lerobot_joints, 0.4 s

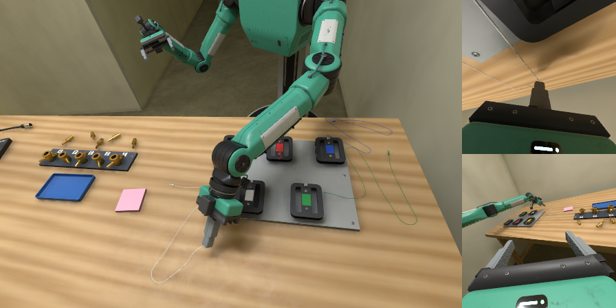R joints 26 27 8 114 -86 79 -26, 574 -229 185, 39 91 -16, 90 -41 -14, 110. L joints 84 30 -84 32 -112 43 3, 942 480 47, 69 18 -70, 0 97 25, 0. Torso joints 495. Camera 1004 724 586, -40 -55 -74, -71 70 -13
{"right_j1.pos": 25.8, "right_j2.pos": 27.0, "right_j3.pos": 8.2, "right_j4.pos": 114.1, "right_j5.pos": -86.2, "right_j6.pos": 79.1, "right_j7.pos": -26.0, "right_grip.pos": 100, "left_j1.pos": 83.7, "left_j2.pos": 29.9, "left_j3.pos": -84.2, "left_j4.pos": 31.6, "left_j5.pos": -112.1, "left_j6.pos": 43.5, "left_j7.pos": 3.2, "left_grip.pos": 0, "t1.pos": 495.1}

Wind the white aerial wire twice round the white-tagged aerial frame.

{"right_j1.pos": 25.8, "right_j2.pos": 27.0, "right_j3.pos": 8.2, "right_j4.pos": 114.1, "right_j5.pos": -86.2, "right_j6.pos": 79.2, "right_j7.pos": -26.0, "right_grip.pos": 100, "left_j1.pos": 84.1, "left_j2.pos": 34.3, "left_j3.pos": -81.9, "left_j4.pos": 31.3, "left_j5.pos": -108.9, "left_j6.pos": 50.8, "left_j7.pos": 12.3, "left_grip.pos": 0, "t1.pos": 495.1}
